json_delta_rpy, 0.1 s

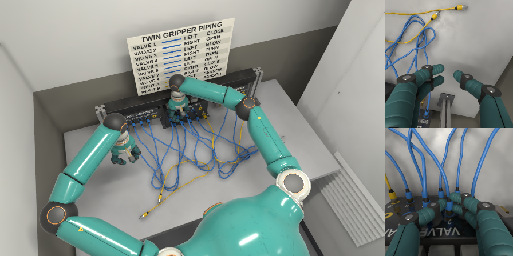R 647 -134 98, 1 -1 -100, 20 98 0, 5, tips 0 -12 145, 12 9 146, -12 12 147. L 502 175 203, 1 0 -100, 0 100 0, 15, tips 0 17 146, 12 -16 146, -12 -15 147. Base. Camera -43 247 1128, 48 -32 -82, -53 -85 2

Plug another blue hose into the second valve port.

{"right": {"position": {"x": -4.5, "y": 0.3, "z": 1.0}, "grip": 0.00, "thumb": {"thumb_x": 0.0, "thumb_y": -6.2, "thumb_z": 5.4}, "index": {"index_x": 0.0, "index_y": 6.8, "index_z": 3.7}, "middle": {"middle_x": 0.0, "middle_y": 5.8, "middle_z": 3.8}}}
